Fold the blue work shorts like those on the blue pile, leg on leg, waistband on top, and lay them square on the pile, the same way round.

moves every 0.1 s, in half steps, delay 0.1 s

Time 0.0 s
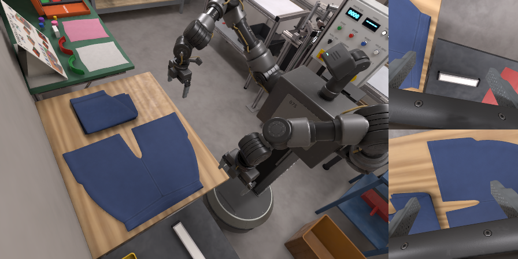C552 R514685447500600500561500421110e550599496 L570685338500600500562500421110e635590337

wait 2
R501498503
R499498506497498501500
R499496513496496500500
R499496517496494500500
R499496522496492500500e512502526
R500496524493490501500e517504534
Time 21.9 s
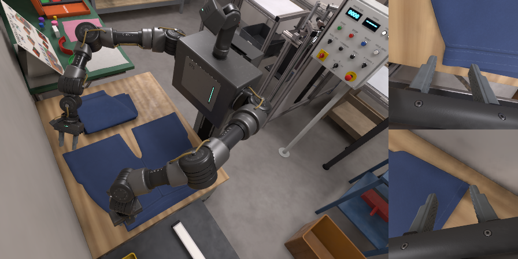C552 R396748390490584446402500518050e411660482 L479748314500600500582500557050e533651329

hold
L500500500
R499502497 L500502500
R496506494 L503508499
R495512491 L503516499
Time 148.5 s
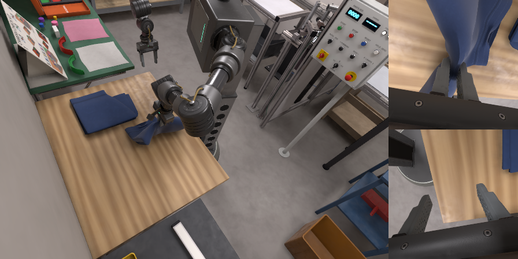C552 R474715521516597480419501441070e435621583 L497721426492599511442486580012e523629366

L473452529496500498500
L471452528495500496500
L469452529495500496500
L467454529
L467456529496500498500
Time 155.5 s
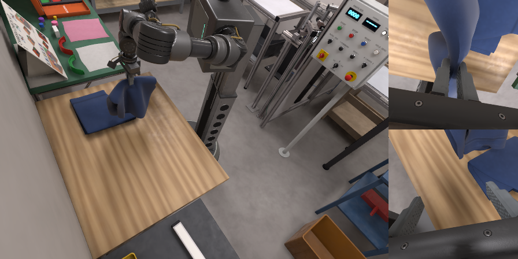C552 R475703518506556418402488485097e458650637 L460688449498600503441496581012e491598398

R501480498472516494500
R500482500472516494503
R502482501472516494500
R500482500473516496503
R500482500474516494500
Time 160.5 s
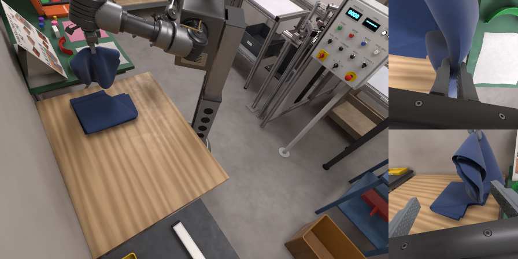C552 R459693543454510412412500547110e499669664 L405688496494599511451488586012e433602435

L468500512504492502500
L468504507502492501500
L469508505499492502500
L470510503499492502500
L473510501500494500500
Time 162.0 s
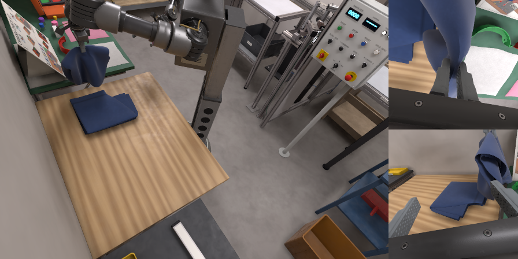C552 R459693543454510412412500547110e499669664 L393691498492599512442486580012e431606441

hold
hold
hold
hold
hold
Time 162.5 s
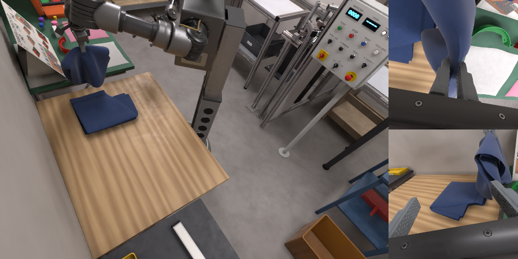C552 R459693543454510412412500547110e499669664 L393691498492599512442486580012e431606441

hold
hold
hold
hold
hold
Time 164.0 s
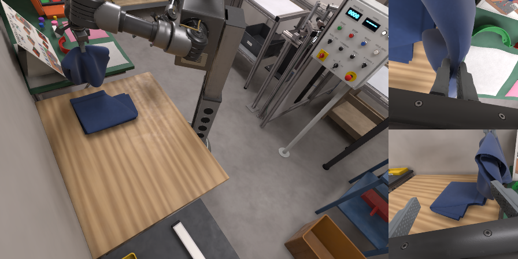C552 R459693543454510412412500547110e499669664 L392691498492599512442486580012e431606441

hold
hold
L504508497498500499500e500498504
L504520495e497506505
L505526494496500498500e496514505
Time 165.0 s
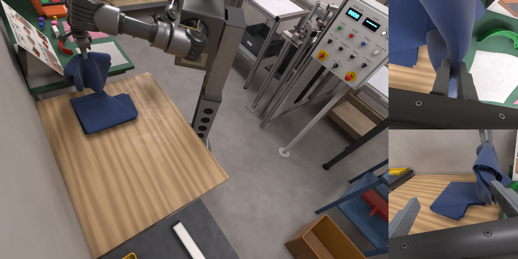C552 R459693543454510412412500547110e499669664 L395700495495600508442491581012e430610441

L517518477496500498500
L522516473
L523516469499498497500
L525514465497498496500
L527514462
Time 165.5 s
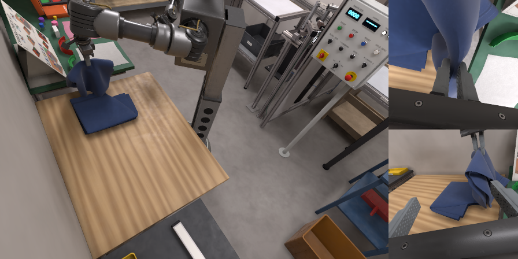C552 R459693543454510412412500547110e499669664 L400705488496600505441493581012e430612435

L529514461496500498500
L529514461
L527514462496500498500
L525516465
L524518467497500496500
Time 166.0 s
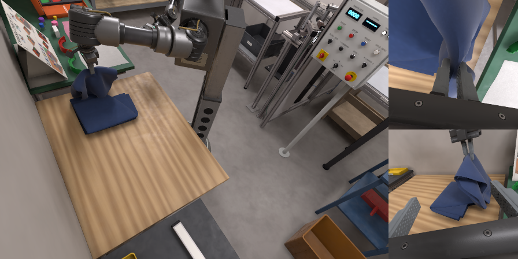C552 R459693543454510412412500547110e499669664 L407709478497600503441496581012e432614426

L523520469
L523522471
L522522473498500499500
L519520474
L518520475496500498500
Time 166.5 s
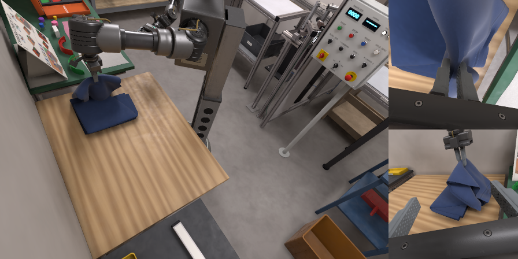C552 R459693543454510412412500547110e499669664 L413715470499600502442498581012e434617419

L517520477
L516520479e504508486
L516520481498498499500e504506486
L513518482e504506486
L512516484
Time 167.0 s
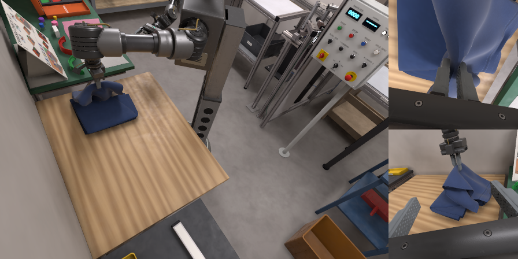C552 R459693543454510412412500547110e499668664 L416720465500600500441499581012e435620416

L507508490498500499500
hold
hold
hold
hold
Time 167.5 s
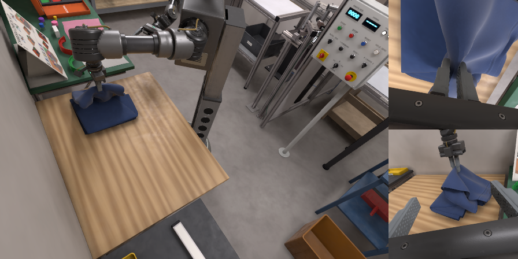C552 R459693543454510412412500547110e499668664 L417721464500600500441500581012e435621415

hold
L505506494
L510512489
L512518484502500501500
L513518482
L514522480
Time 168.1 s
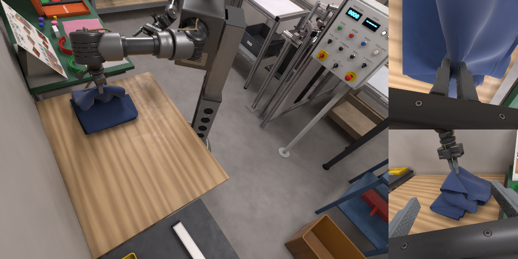C552 R459693543454510412412500547110e499668664 L419725461499600501441499581012e437623412

L514524480502500501500
L516526479
L516526479
L517528477502498501500
L515530476
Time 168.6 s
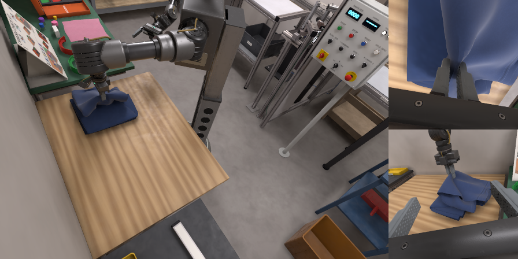C552 R459693543454510412412500547110e499668664 L423731456499600502441498581012e439628406

L515530478503500504500
L514532480
L516530481501500503500
L516530481502498501500
L513530482504498502500
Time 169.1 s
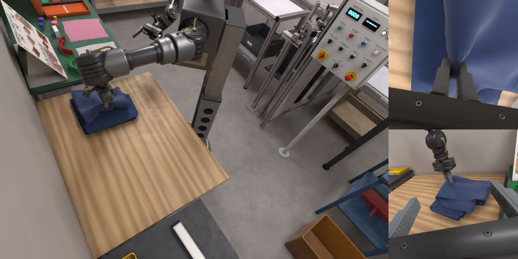C552 R459693543454510412412500547110e499668664 L426739451497600504441495581012e443634401

L513530482504500502500e515514478
L512528484
L511524485501500503500
L510522487
L510520489502500501500
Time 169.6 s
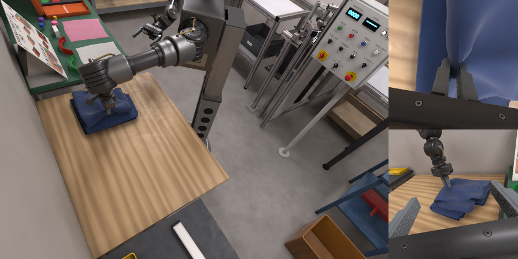C552 R459693543454510412412500547110e499669664 L429747447495600506442492581012e446638397

L505512494
L502504496
hold
hold
L502502496500498500500
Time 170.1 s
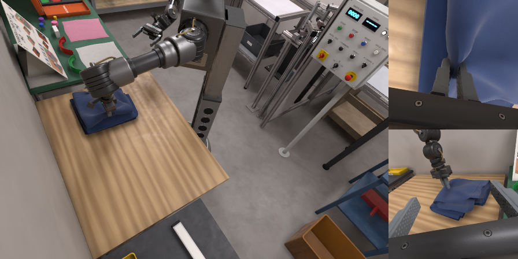C552 R459693543454510412412500547110e499669664 L429748447495600507442491581012e447639396

L503506495502498501500
L505510494503500504500
L505512494503500504500e517518483
L506512492504500502500e520520481
L506512492504498502500e521518479
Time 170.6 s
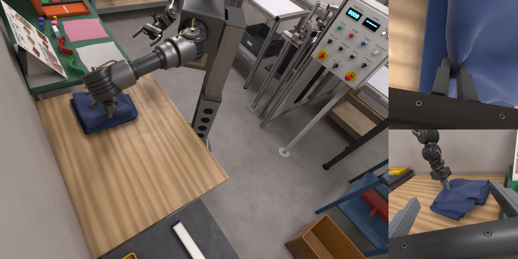C552 R459693543454510412412500547110e499669664 L430750445493599509442488580012e450642392

L505512494
L505512494502500501510
L506508492502502501508
L508506488500500500516
L506502492
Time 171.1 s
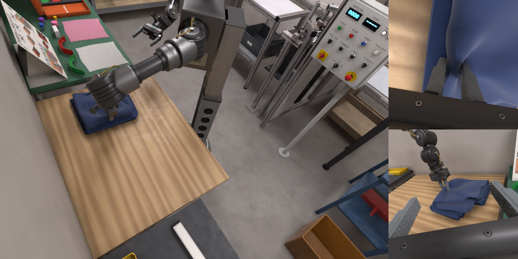C552 R459694543454510412412500547110e499669664 L432752444492599512442486580021e453644389

L506498492498500499515
L506498492
L506496492500500500508
L506498492
L506498492500500500508
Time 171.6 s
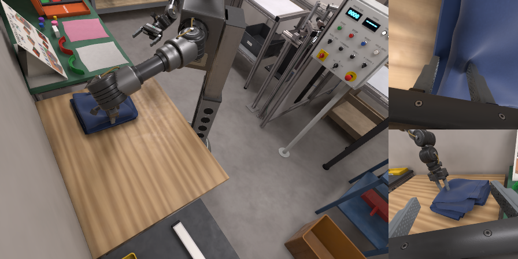C552 R459693543454510412412500547110e499669664 L433751442492599511442486580044e455644388

L506498492
L505498494500500500508
L505498494
L506498492
hold
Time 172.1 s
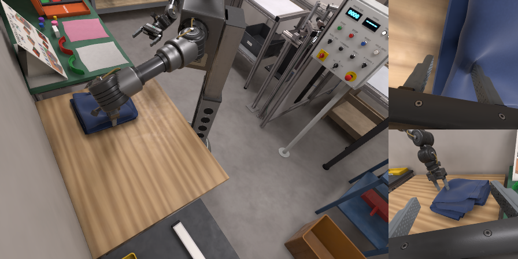C552 R459693543454510412412500547110e499669664 L435751440492599511442486580060e457643386

hold
hold
hold
L500498500500500500503
L501486498
L502474496498500499503
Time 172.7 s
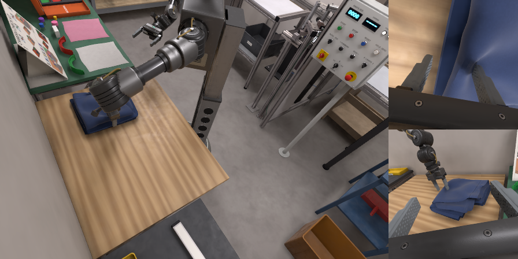C552 R459693543454510412412500547110e499669664 L435750439492599511442486580063e457643385

L502464496
L501460498497500496503
L499458497
L499456497496500498505
L499454497
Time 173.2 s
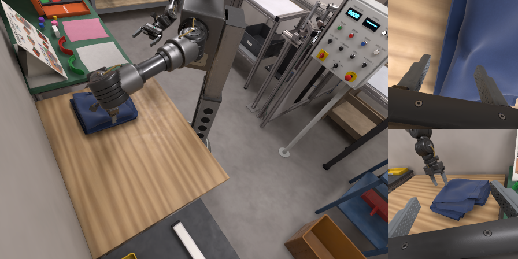C552 R459693543454510412412500547110e499669664 L435740439493599509442489580074e457637384

L496452498498500499504
L492452498
L489450499500500500505e502466496
L485450499502500501500e504464497
L483448499502500501505
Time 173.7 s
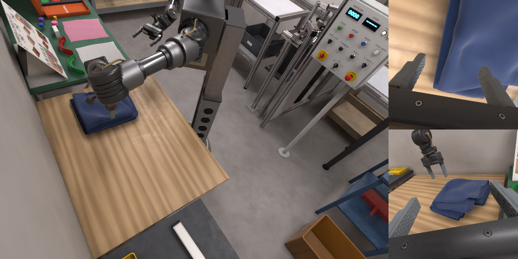C552 R459693543454510412412500547110e499669664 L432727438493599509442489580083e458628383

L478448499
L476448500500500500504
L471450500
L469452501500500500505
L463452503502500501500
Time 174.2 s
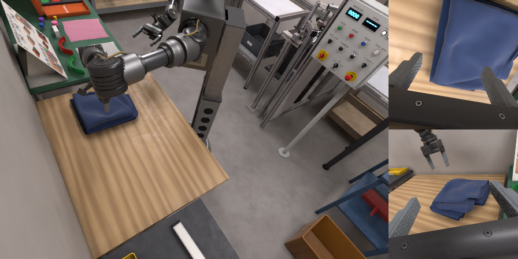C552 R459693543454510412412500547110e499669664 L426714438493599510442488580097e458621383

L463452503502500501504
L463456503
L462458502500500500503
L462462502e489472515
L462464502500500500504
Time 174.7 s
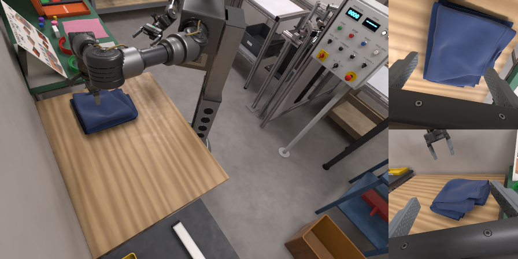C552 R459693543454510412412500547110e499669664 L416702439492599511442487580108e457615386

L463466503
L465470504502500501500
L466472502
L471476502
L481486502
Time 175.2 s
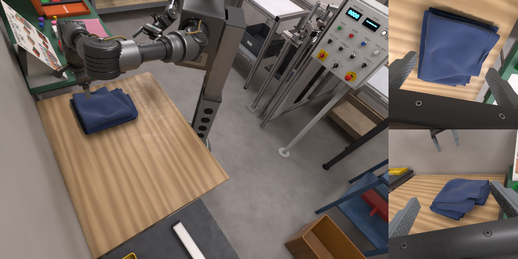C552 R459693543454510412412500547110e499669664 L408696439492599512442486580108e454610389

L493496501
hold
hold
R501502498498504495500 L499506502
R499506497495508487495 L497512507498500499496
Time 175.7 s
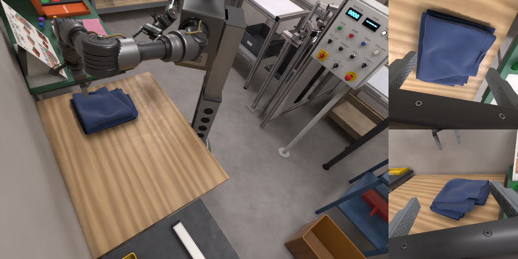C552 R459694543452511413412503548110e499669664 L407696440492599511442486580108e453610390

R498510495494510484500 L496518509
R495510496492510483497 L493518510498500499494
R496512494493510481500 L493520510498500499500
R497514492494512480496 L493520510498500499500
R496516489492512479500 L495524511498500499500
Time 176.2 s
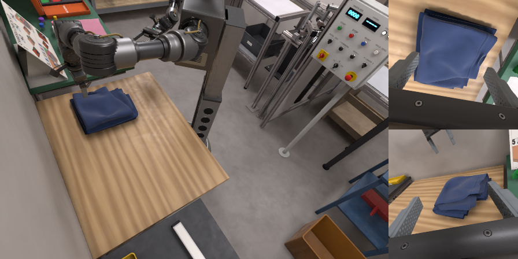C552 R458696541447513416418518555098e499674661 L405700442493599510442488580102e450613393

R493518490490514478497 L493524510498500499495
R494520489491514476500 L493526510498500499500
R493522488491514476496 L493526510496500498497
R492524485491514476500 L495526511
R492528485492516474495 L495528511496500498496
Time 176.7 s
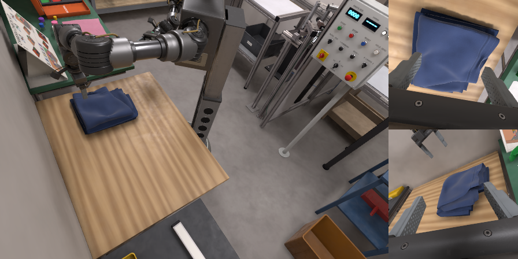C552 R456702538441518422431538561091e499682655 L404707445494600507442491581094e446616398

R490528484490516473500 L493528510e483510523
R491530482490516473496e487534465 L493530510498500499497
R489532481491516472500 L493530510498500499500
R487534481491518472496 L494532508496500498497
R486536478489518471500 L494532508
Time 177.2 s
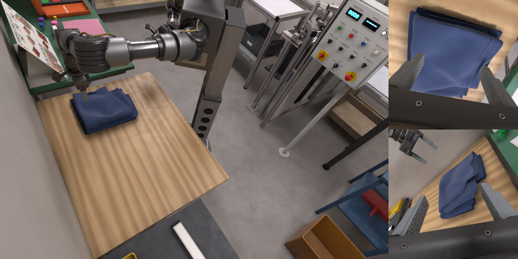C552 R453711533435528429454560566078e496691647 L402716448496600505441494581084e442620403

R486538478489518471495 L496532509497500496497
R486540478489516471500 L496530509
R487540476489516471496 L494532508496500498496
R485542475489518471500 L495534506
R485542475491518472496 L495532506496500498497
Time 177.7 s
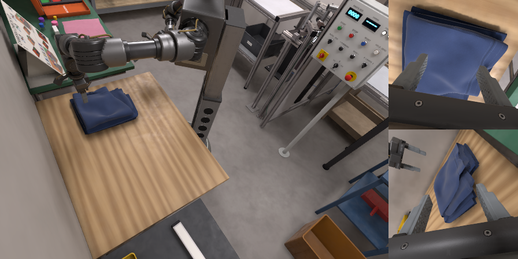C552 R450720528433537435479574564069e494698637 L400723450498600503441496581077e439625408

R485542475490516473500 L496532505
R485540475490516473496e474512466 L496530505498500499497
R487542476490516473500 L497532505498500499500
R487540476490516473496 L497528505496500498500
R487540476490516475500 L498528504
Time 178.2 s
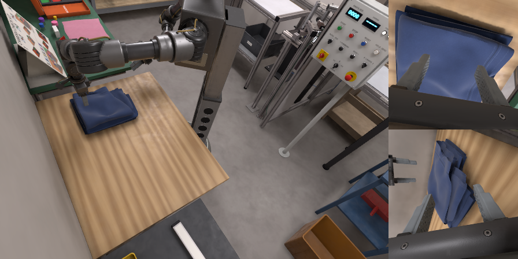C552 R446730521435547441506581558057e489702628 L400731451499600500441499581071e436630412

R485538475490516478495 L498528504498500499495
R485540475490516480500 L496528503
R483542474489518481496 L497528501e494514513
R483542474489518481500 L497524501
R482542472490516484497 L498524504500500500496
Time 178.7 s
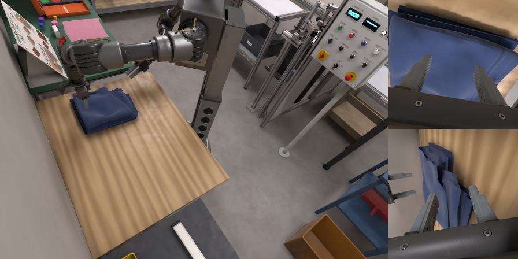C552 R441742514435554446531583546045e487706619 L399738451500600500441500581062e435634416

R482540476492514485500e491508467 L498522504
R485538475492514485497 L499522502
R484534477491514487500 L500520500
R486532478493512488500 L500518500
R491520487 L500510500
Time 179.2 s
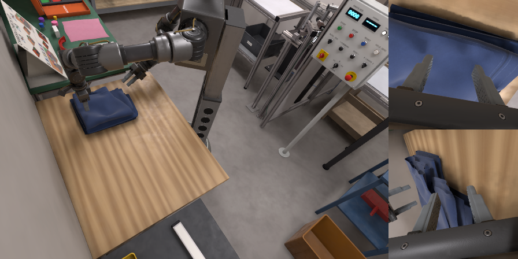C552 R437750509435557449544582536042e486709611 L399743452500600500441500581062e435638417

R497508496497502496500
hold
R502498501500500500500
hold
L500500500
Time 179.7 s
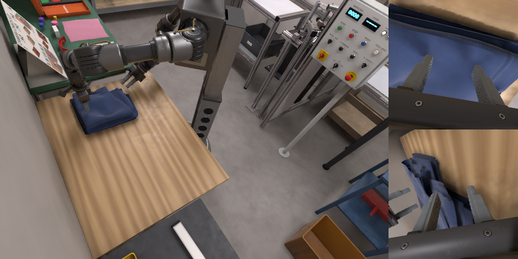C552 R437751508435557450545582535042e486709610 L398744452500600500441500581062e434638418

R498502499 L500502500
R495502496 L502504501
R490504493 L502506501
R488504492 L500508500
R486506491 L500510500
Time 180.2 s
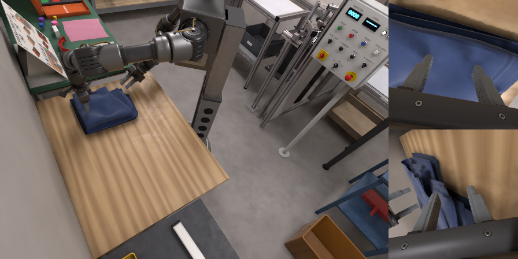C552 R435752507435557450545582535042e486709609 L399745452500600500441500581062e434639418

R487506490 L500512500
R485506489 L500512500
R484504488 L500512500
R484502486 L500512500
R484502488 L500512500
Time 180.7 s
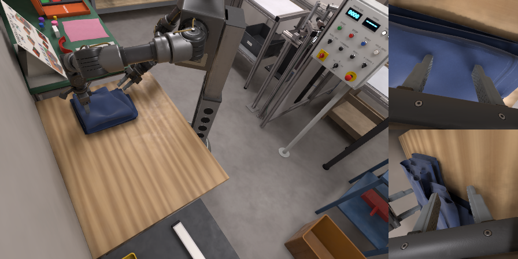C552 R431754504435557450545582535042e484709605 L399748452500600500441500581062e434641419

R484502488 L500512500
R482500487 L500512500500500500497
R484500486 L500512500500500500508
R486500487 L500512500
R485502489 L501512498
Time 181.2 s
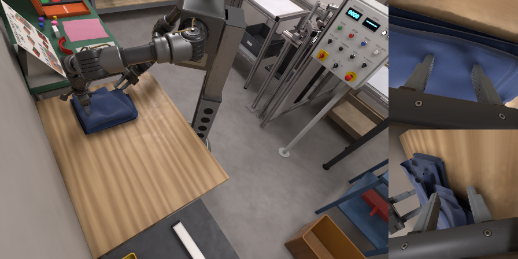C552 R428754501435557450545582535042e482709602 L398751452500600500441500581060e434643420

R485500489 L501512498
R487500490 L501512498
R488500492 L500510500
R492500494 L500508500
hold
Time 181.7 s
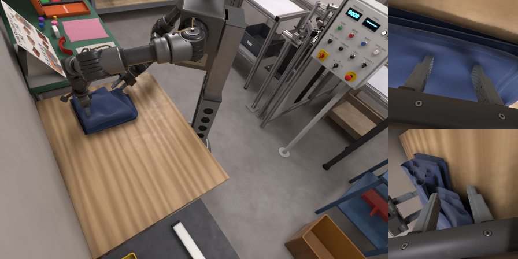C552 R425754499435557450545582535043e480708599 L398753452500600499441500581060e434645420

hold
hold
hold
hold
hold
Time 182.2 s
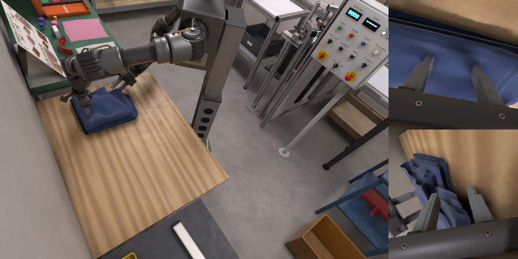C552 R425754499436558450545582536043e480708599 L398753451500600499441501581060e434645420

hold
hold
hold
hold
hold
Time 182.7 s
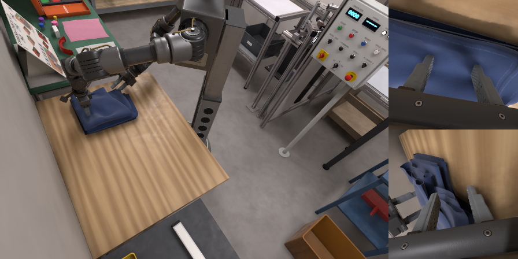C552 R425754499436558450545582536043e480708599 L398753451500600499441501581060e434645420

hold
hold
hold
hold
hold
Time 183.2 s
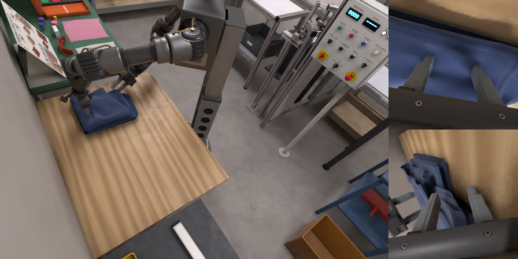C552 R425754499436558450545582536043e480708599 L398753451499600499441501581060e434645420

hold
hold
hold
hold
hold
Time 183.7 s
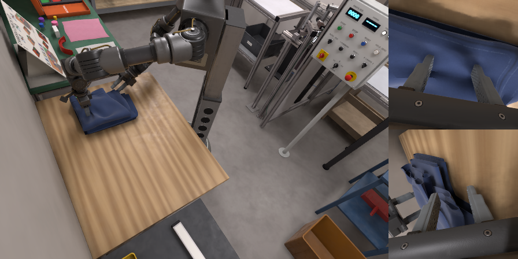C552 R425754499436558450545582536043e480708599 L398753451499600499441501581060e434645420

hold
hold
hold
hold
hold
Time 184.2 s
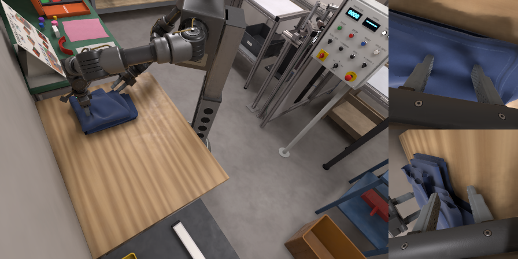C552 R425754499436558450545582536043e480708599 L398753451499600499441501581060e434645420

hold
hold
hold
hold
hold
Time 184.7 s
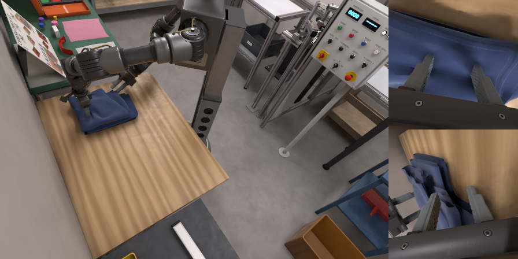C552 R425754499436558450545582536043e480708599 L398753451499600499441501581059e434645420

hold
hold
hold
hold
hold
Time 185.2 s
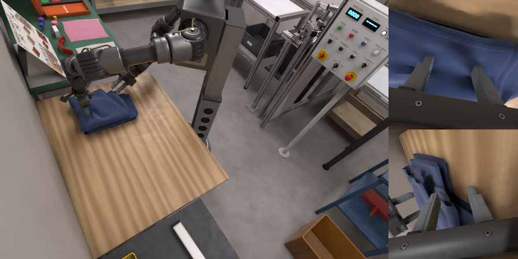C552 R425754499436558450545582536043e480708599 L398753451499600499441501581059e434645420

hold
hold
hold
hold
hold
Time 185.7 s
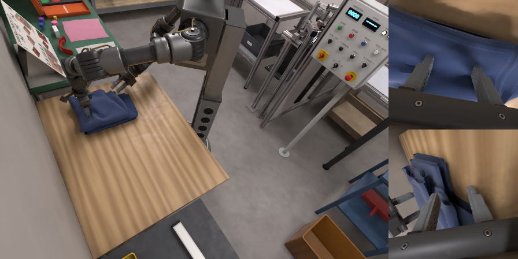C552 R425754499436558450545582536043e480708599 L398753451499600499441501581060e434645420

hold
hold
hold
hold
hold
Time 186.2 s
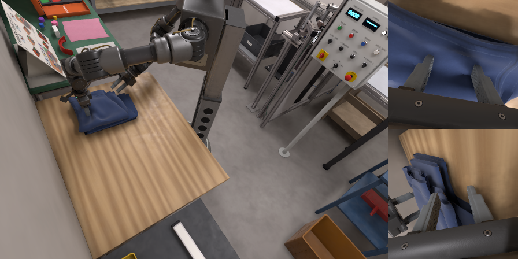C552 R425754499436558450545582536043e480708599 L398753451499600499441501581060e434645420

hold
R497498496497500501496
hold
hold
R495496496497500501496
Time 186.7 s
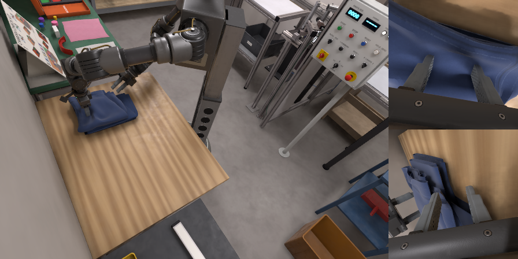C552 R425754499436558450546581536037e480708600 L398753451499600499441501581060e434645420

hold
R496494494497500501496
hold
R496494494497500501496
hold
